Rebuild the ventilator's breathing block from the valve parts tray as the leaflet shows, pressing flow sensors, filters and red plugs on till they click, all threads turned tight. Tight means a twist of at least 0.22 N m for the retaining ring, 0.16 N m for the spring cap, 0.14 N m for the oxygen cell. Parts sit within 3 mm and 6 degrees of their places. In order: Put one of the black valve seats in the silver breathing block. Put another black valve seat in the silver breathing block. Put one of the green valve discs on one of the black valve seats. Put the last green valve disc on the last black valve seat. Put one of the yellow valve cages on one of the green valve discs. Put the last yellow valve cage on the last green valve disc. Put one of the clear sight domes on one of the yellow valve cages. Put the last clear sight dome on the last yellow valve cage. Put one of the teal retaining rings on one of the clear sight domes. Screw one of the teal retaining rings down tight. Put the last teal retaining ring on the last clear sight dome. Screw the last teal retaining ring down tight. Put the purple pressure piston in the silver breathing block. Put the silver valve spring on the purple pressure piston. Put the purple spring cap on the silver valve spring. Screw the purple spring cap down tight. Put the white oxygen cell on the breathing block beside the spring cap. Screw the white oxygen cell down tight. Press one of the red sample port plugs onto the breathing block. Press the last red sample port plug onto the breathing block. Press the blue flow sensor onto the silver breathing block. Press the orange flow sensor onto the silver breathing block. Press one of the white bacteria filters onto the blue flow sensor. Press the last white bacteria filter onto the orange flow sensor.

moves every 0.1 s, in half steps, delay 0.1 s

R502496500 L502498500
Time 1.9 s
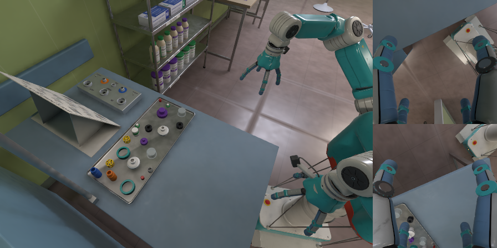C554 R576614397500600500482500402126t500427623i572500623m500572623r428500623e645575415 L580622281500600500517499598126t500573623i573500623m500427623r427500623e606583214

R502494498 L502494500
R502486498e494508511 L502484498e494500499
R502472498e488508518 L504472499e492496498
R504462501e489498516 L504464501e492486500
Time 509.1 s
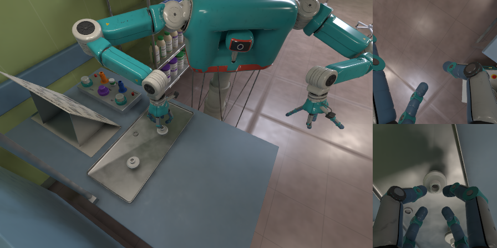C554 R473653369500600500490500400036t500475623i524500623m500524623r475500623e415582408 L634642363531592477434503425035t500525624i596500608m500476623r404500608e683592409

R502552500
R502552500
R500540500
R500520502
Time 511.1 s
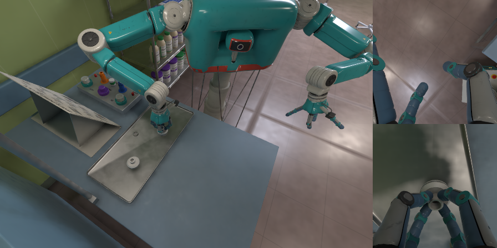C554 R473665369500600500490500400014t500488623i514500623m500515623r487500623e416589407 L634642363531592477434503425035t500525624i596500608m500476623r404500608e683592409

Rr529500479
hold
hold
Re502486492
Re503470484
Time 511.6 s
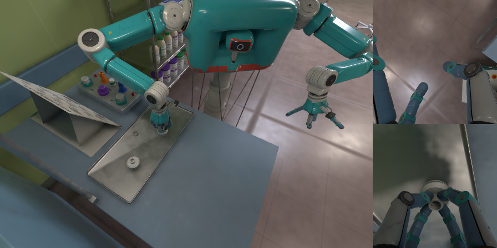C554 R473665369500600500490500400014t500488623i514500623m500515623r487500622e416588407 L634642363531592477434503425035t500525624i596500608m500476623r404500608e683592409

Re506462479
Re509460477
Re508462479
Re510464480
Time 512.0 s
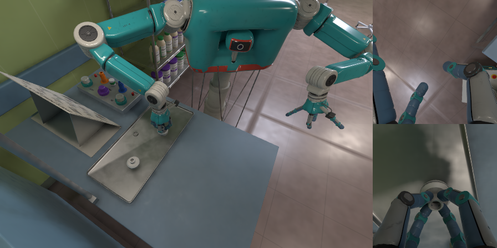C554 R473665369500600500490500400014t500488623i514500623m500515623r487500622e417580402 L634642363531592477434503425035t500525624i596500608m500476623r404500608e683592409

Re510464480
Re511466478
Re512468480 Le500502500
Re517468479
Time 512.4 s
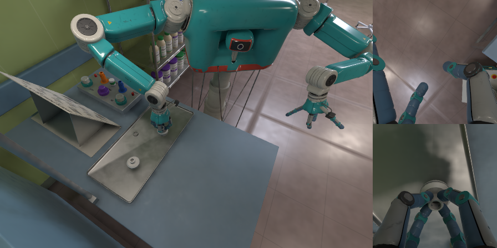C554 R473665369500600500490500400014t500488623i514500623m500515623r487500622e420572398 L634642363531592477434503425035t500525624i596500608m500476623r404500608e683592409

R500498502e519468477
Re519464477
Re519468479
Re521466478
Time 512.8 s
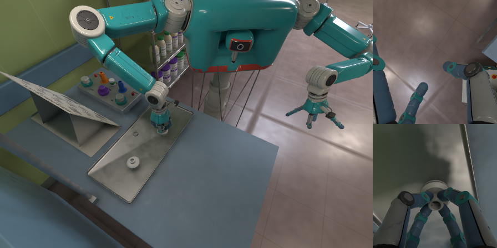C554 R473665369500600499490499400014t500488623i514500623m500515623r487500622e423565394 L634642363531592477434503425035t500525624i596500608m500476623r404500608e683592409

Re525468477
Re528466475
Re530468475
R500496502e536466473
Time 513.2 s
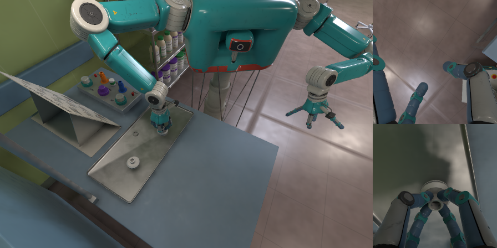C554 R473665369500600499490499400014t500488623i514500623m500515623r487500622e429557389 L634642363531592477434503425035t500525624i596500608m500476623r404500608e683592409

R499498504502500500500e539462471
Re543464470
Re535472477
hold
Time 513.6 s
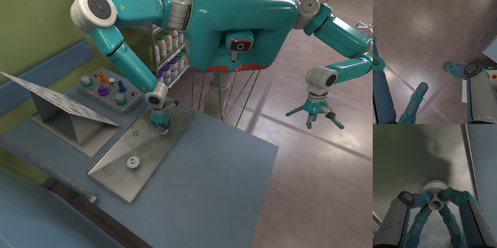C554 R473665369500600500491500400014t500488623i514500623m500515623r487500622e437550383 L634642363531592477434503425035t500525624i596500608m500476623r404500608e683592409

hold
hold
R500466500e481488523
R498434500500502502500e457480550
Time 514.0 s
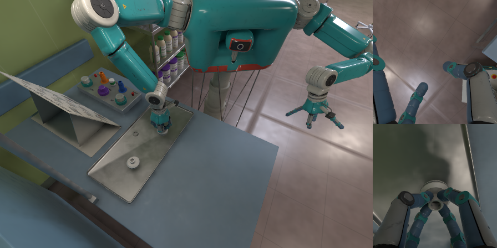C554 R473663369500600500490500400014t500488623i514500623m500515623r487500622e436548385 L634642363531592477434503425035t500525624i596500608m500476623r404500608e683592409

R491408504498508502500e437482579
R479402512500516500500e427492597
R451420521500522498500e423512615
R422450531500528500500e427528628
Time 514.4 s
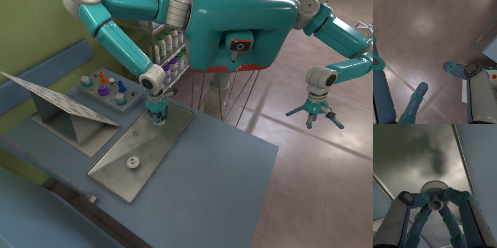C554 R468644371500600500480500402014t500488623i514500623m500515623r487500622e421547405 L634642363531592477434503425035t500525624i596500608m500476623r404500608e683592409

R406476542500530500500
R404492552500530500500
R410498561500530502500
R416498571500530502500
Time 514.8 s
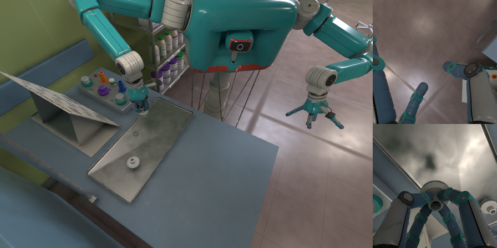C554 R448641382500600499458499409014t500488623i514500623m500515623r487500622e411553434 L634642363531592477434503425035t500525624i596500608m500476623r404500608e683592409

R425498578500530500500
R433498586500530500500e515506626
R442498592502530500500e528482614
R452500596502530500500e541460600
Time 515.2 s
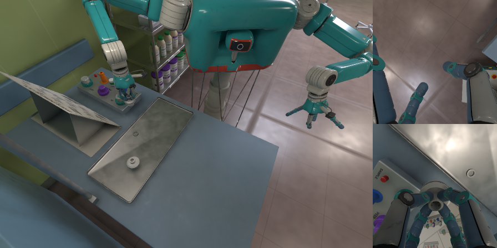C554 R433641401500600500439500421014t500488623i514500623m500515623r487500622e414554462 L634642363531592477434503425035t500525624i596500608m500476623r404500608e683592409

R463506599500528500500e549446581
R472512596500528500500e549440559
R482526570500522500500t500522485m500470479r528500481e527452516
R490538539502514500500e500474480
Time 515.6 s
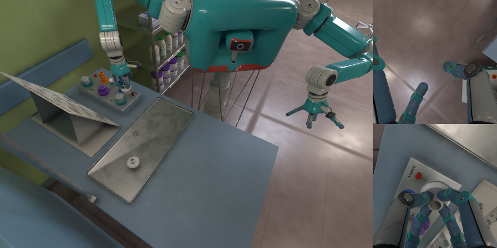C554 R427644420500600499425499434014t500488623i514500623m500515623r487500623e423543474 L634642363531592477434503425035t500525624i596500608m500476623r404500608e683592409

R495526515502508500500e492490478
hold
R502498502
R502498502
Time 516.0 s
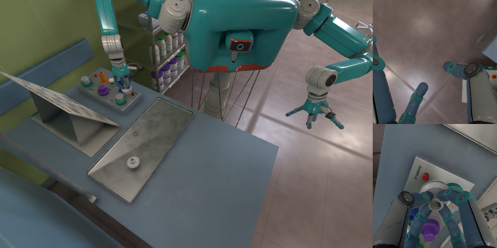C554 R426648422500600500422500437014t500488623i514500623m500515623r487500623e422542472 L634642363531592477434503425035t500525624i596500608m500476623r404500608e683592409

R500498500e500492492
R498488500e501450453 L500488500e500490500
R500472500e504410419 L500470500e500476500
R502460500e508402412 L500458500e500464502
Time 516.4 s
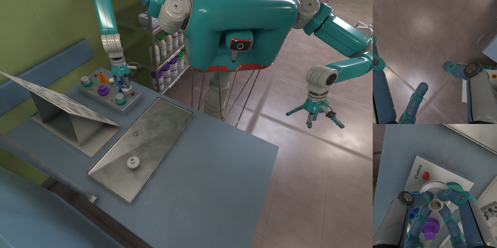C554 R426645422499600500422500437014t500488623i514500623m500515623r487500623e422532463 L634639363531592477434503425035t500525624i596500608m500476623r404500608e683590409

R502460500e508416422 L500460500e500462502
R499470504e507438434 L500470502e500470502
R499484504e507462448 L500484502
Re506486473
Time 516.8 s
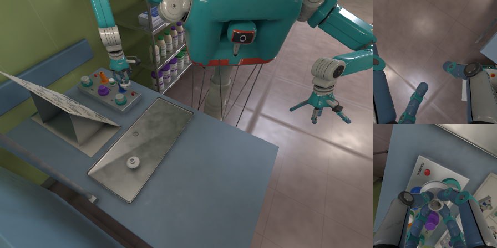C554 R426639422499600500423500437014t500488623i514500623m500515623r487500623e424518448 L634633363531592477434503425035t500525624i596500608m500476623r404500608e683583409

hold
hold
hold
R500498502500502500500
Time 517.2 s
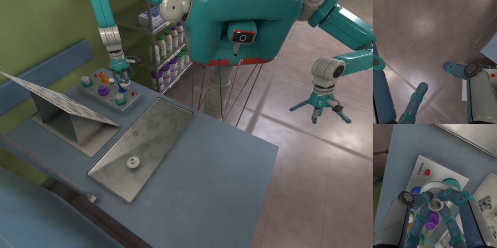C554 R426639422499600500423500437014t500488623i514500623m500515623r487500623e424518447 L634633363531592477434503425035t500525624i596500608m500476623r404500608e683584409

hold
hold
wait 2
R484488519500504500500
R466478538500508500500
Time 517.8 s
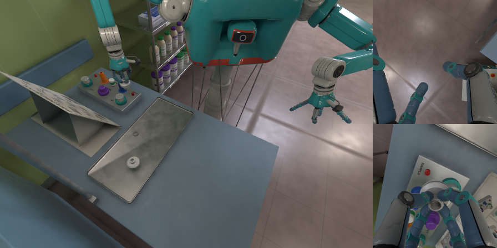C554 R426639422500600500422500438014t500488623i514500623m500515623r487500623e425517448 L634633363531592477434503425035t500525624i596500608m500476623r404500608e683584409

R448474555500512500500
R443480560500514500500
R460504545500510500500
R481526525
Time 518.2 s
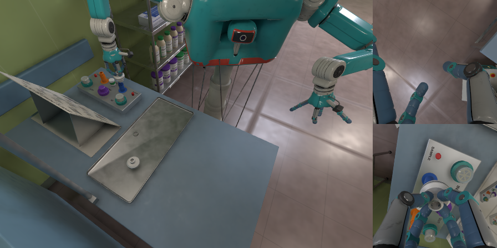C554 R415635433500600500416500445014t500488623i514500623m500515623r487500623e429514455 L634633363531592477434503425035t500525624i596500608m500476623r404500608e683584409

R494522507
hold
hold
hold
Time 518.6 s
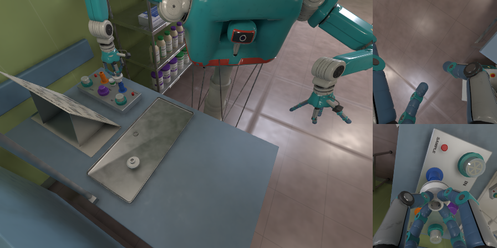C554 R414639435500600500416500445014t500488623i514500623m500515623r487500623e426516453 L634633363531592477434503425035t500525624i596500608m500476623r404500608e683584409

R500500502
R500504502
R502506502
R502508502
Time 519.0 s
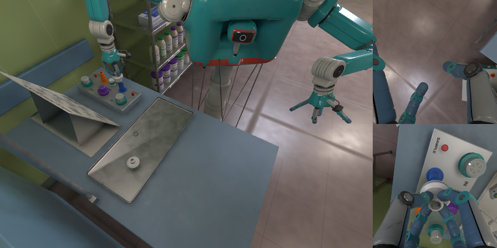C554 R414640435500600500416500445014t500488623i514500623m500515623r487500623e426517451 L634633363531592477434503425035t500525624i596500608m500476623r404500608e683584409

R502508500
R500508500
R500508502
R500510502
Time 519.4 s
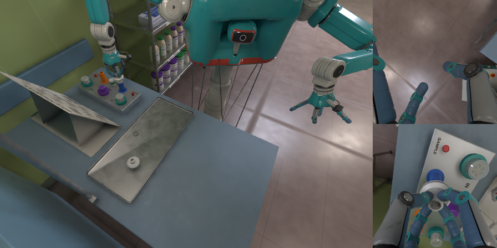C554 R414642435500600500416500445014t500488623i514500623m500515623r487500623e424518449 L634633363531592477434503425035t500525624i596500608m500476623r404500608e683584409

R500510502
R500506500
R500504502
R500504502
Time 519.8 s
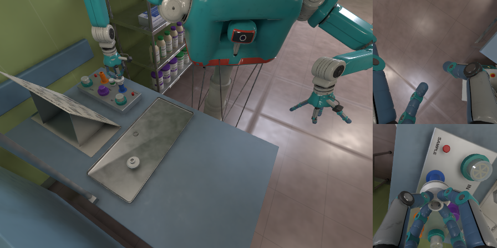C554 R414644435500600500416500445014t500488623i514500623m500515623r487500623e423520446 L634633363531592477434503425035t500525624i596500608m500476623r404500608e683584409

hold
R500502500
R500504502
R500506502
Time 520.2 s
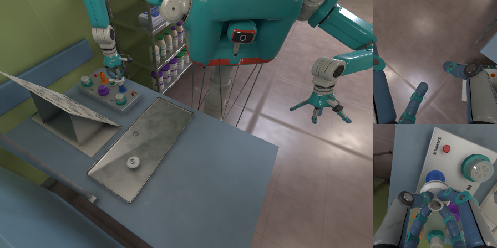C554 R414645435499600500416500445014t500488623i514500623m500515623r487500623e422520444 L634633363531592477434503425035t500525624i596500608m500476623r404500608e683583409

R500508502
R500510502e491512502
R500512502e491514502
R498514502t500521486r530500479e491514494
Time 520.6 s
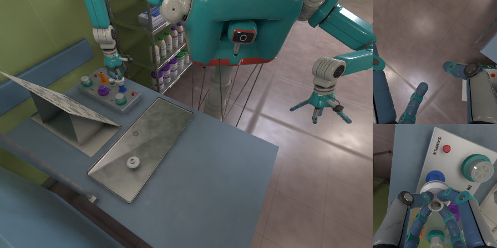C554 R414645435499600500416499445013t500488622i514500622m500515623r487500622e422521445 L634633363531592477434503425035t500525624i596500608m500476623r404500608e683584409

R498498502500500500500
R498498502500500498500
hold
hold
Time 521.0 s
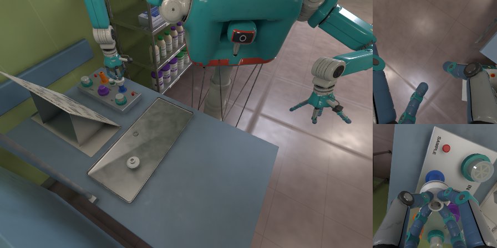C554 R414645435499600500416499445014t500488623i514500622m500515623r487500622e422520445 L634633363531592477434503425035t500525624i596500608m500476623r404500608e683584409

hold
hold
R500494502
R500490502
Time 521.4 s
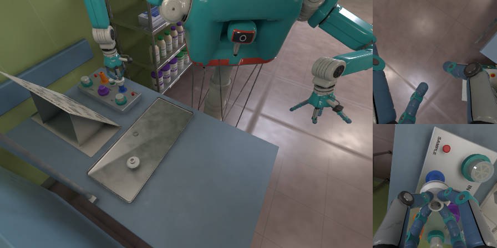C554 R414645435499600500416500445014t500488623i514500623m500515623r487500623e422520445 L634633363531592477434503425035t500525624i596500608m500476623r404500608e683584409

R500490502
hold
hold
R500490502t500517490i477500485m500476485r523500485
R500488502t500506497i491500496m500491496r509500496
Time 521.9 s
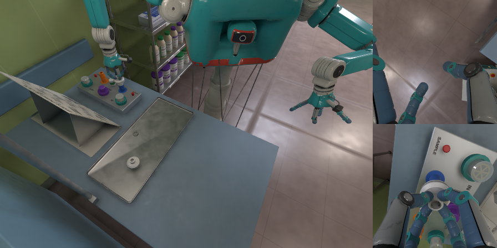C554 R414645435500600500416500445014t500488623i514500623m500515623r487500623e423520446 L634633363531592477434503425035t500525624i596500608m500476623r404500608e683584409

Rt500499500i501500500m500501500r499500500
Rt500498500i502500500m500502500r498500500
Rt500497499i502500499m500503499r497500499
Rt500497499i503500499m500504499r496500499
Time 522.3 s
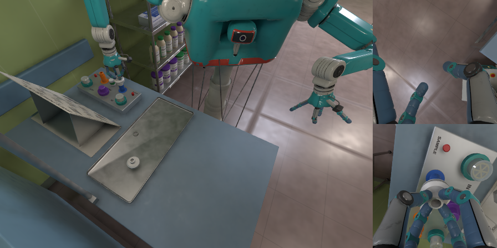C554 R414644435499600500416500445019t500485624i517500624m500517623r485500623e423519447 L634633363531592477434503425035t500525624i596500608m500476623r404500608e683584409

Rt500492500i507500499m500508500r492500500
Rm500505500
R502498500i504500500
hold
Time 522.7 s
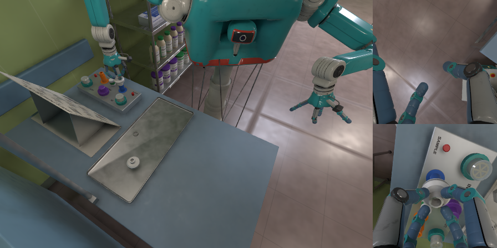C554 R414644435499600500416500445032t500478623i523500623m500523623r478500623e423519447 L634633363531592477434503425035t500525624i596500608m500476623r404500608e683584409

R502500500
hold
hold
hold
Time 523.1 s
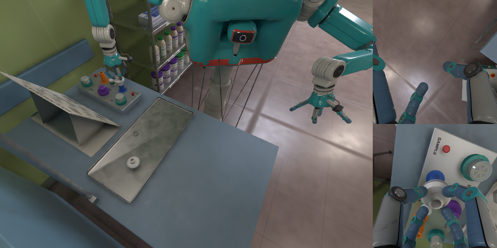C554 R414644435499600500416500445033t500477623i523500623m500523623r477500623e423519446 L634633363531592477434503425035t500525624i596500608m500476623r404500608e683584409

R499468496
R503442484500496500500t500498500i501500500m500502500r498500500
R518448453498486500500
R527470418500474500500
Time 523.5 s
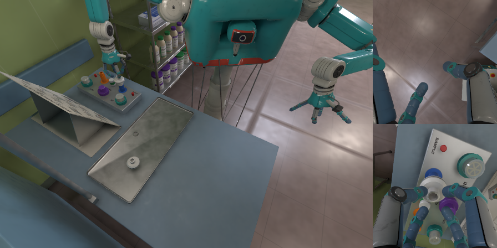C554 R415637433499600500418499443035t500476623i524500623m500524623r476500623e428515453 L634633363531592477434503425035t500525624i596500608m500476623r404500608e683584409

R529492398502468498500
R530504392500468498500
R532508394498468500500
R531508398498468500500
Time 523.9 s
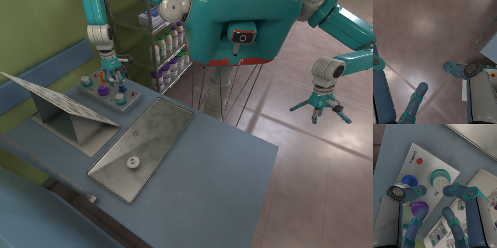C554 R422636410500600500433500426037t500475623i524500623m500525623r475500623e422520445 L634633363531592477434503425035t500525624i596500608m500476623r404500608e683584409

R530510396498468500500
R530510392500468500500
R532510392500468500500
R532508396498468502500
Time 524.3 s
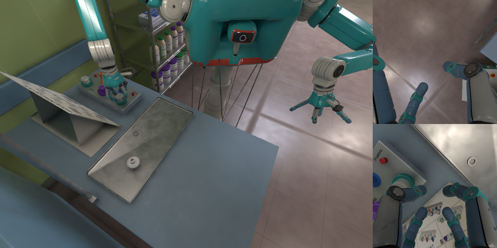C554 R428638387500600501452501412037t500475623i524500623m500525623r475500623e414536435 L634633363531592477434503425035t500525624i596500608m500476623r404500608e683584409

R532508396498468502500
R530508396498468500500
R530510394498468500500
R532510392500468500500e511578418
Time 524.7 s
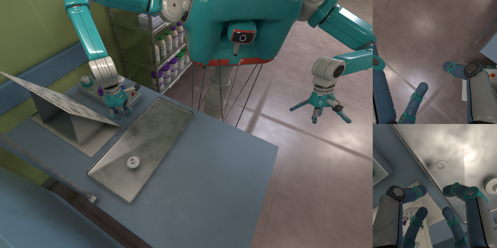C554 R435641364500600500475500403037t500475623i524500623m500525623r475500623e411555421 L634633363531592477434503425035t500525624i596500608m500476623r404500608e683584409

R532510394500468502500e521574417
R532510394498468502500e531566417
R531518400498470500500e542566417
R530524406498472500500e546556426
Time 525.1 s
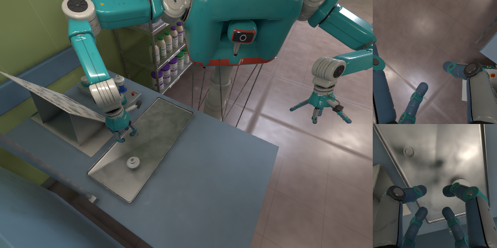C554 R442644341500600500498500400037t500475623i524500623m500525623r475500623e417570402 L634633363531592477434503425035t500525624i596500608m500476623r404500608e683583409

R520536435498478502500
R509540467498488502500
R502526488
R500508500
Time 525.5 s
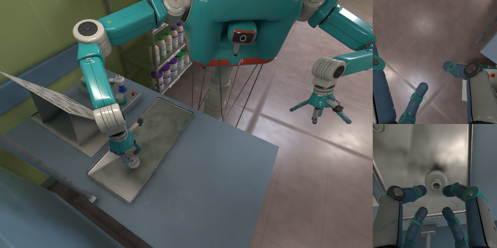C554 R446652329500600500512500401037t500475623i524500623m500525623r475500623e424577394 L634633363531592477434503425035t500525624i596500608m500476623r404500608e683584409

hold
hold
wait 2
R500496502
R500496502
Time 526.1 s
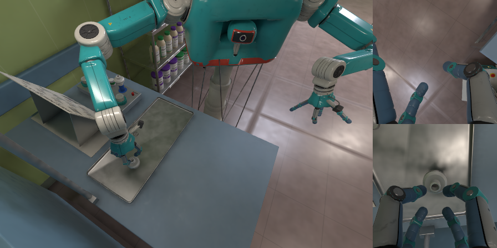C554 R445652329500600500511500401037t500475623i524500623m500525623r475500623e423577394 L634633363531592477434503425035t500525624i596500608m500476623r404500608e683584409

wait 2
R500524502
R502550502
R502556502
R502546502
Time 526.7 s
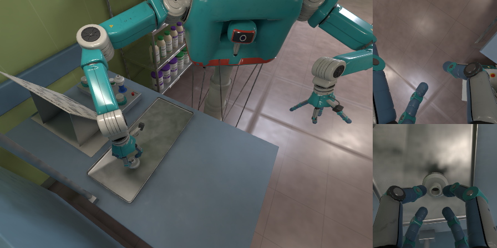C554 R446659329500600500512500401037t500475623i524500623m500525623r475500623e425582393 L634633363531592477434503425035t500525624i596500608m500476623r404500608e683584409

R502526502
hold
hold
hold
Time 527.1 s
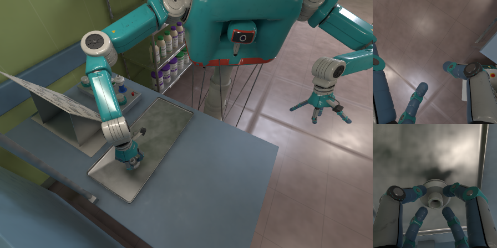C554 R446664329500600500512500401037t500475623i524500623m500525623r475500623e426584393 L634633363531592477434503425035t500525624i596500608m500476623r404500608e683584409

Rt500505500i496500500m500496500r505500500
hold
Rt500505500m500496500r505500500
Rt500505500i496500500m500496500r505500500
Rt500505500i496500500m500496500r505500500
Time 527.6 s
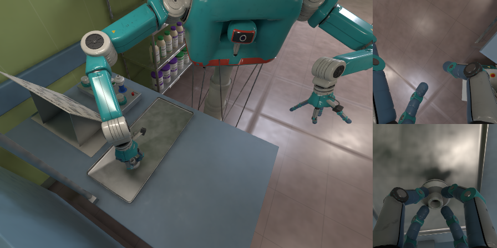C554 R446664329500600500512500401028t500480623i521500623m500522623r479500623e426584393 L634633363531592477434503425035t500525624i596500608m500476623r404500608e683584409

Rt500505500i496500500m500496500r505500500
Rt500505500i496500500m500495500r505500500
Rt500505500i496500500m500495500r505500500
Rt500501500i495500500m500499500r503500500
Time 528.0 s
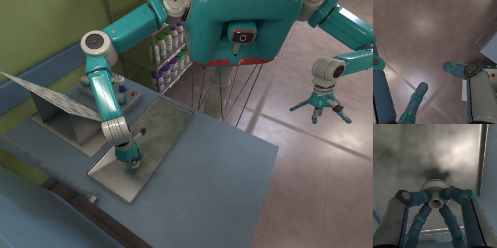C554 R446664329500600500512500401019t500485624i517500623m500518623r484500624e426584393 L634633363531592477434503425035t500525624i596500608m500476623r404500608e683584409

Rt500505497i494500497m500493497r507500496
Rt500514492i482500490m500481490r519500489
Rt500521487i473500481m500471481r529500480
R500480502t500521486i471500479m500470479r530500478
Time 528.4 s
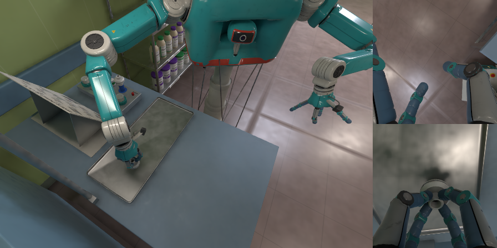C554 R446664329500600500512500401015t500487623i515500623m500516623r486500623e426584393 L634633363531592477434503425035t500525624i596500608m500476623r404500608e683584409

R500450502i472500480r529500479
R496422507500504500500
R490404520502512500500
R479408543502522500500
